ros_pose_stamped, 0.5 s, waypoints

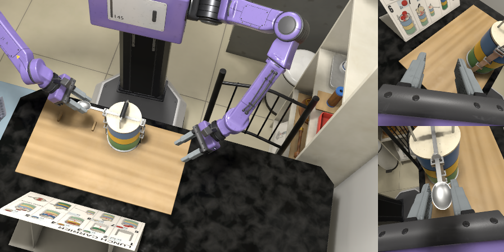R 407 -114 938, 5 76 -65, 100 -6 0, 35. L 507 249 958, 43 -70 -58, -85 -53 0, 53. Base. Camera 1149 201 2426, -45 3 -89, -18 98 12
right_pose: {position: {x: 0.4067, y: -0.1144, z: 0.9382}, orientation: {x: -0.661, y: -0.621, z: -0.307, w: 0.288}}
right_gripper: {position: 0.0348}
left_pose: {position: {x: 0.5071, y: 0.2487, z: 0.9580}, orientation: {x: 0.775, y: -0.432, z: 0.402, w: 0.225}}
left_gripper: {position: 0.0530}
base: {forward: 0.0000, left: 0.0000, turn_left: 0.000}

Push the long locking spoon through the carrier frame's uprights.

right_pose: {position: {x: 0.4065, y: -0.1041, z: 0.9386}, orientation: {x: -0.660, y: -0.620, z: -0.309, w: 0.291}}
right_gripper: {position: 0.0248}
left_pose: {position: {x: 0.5062, y: 0.2495, z: 0.9570}, orientation: {x: 0.775, y: -0.432, z: 0.402, w: 0.225}}
base: {forward: 0.0000, left: 0.0000, turn_left: 0.001}
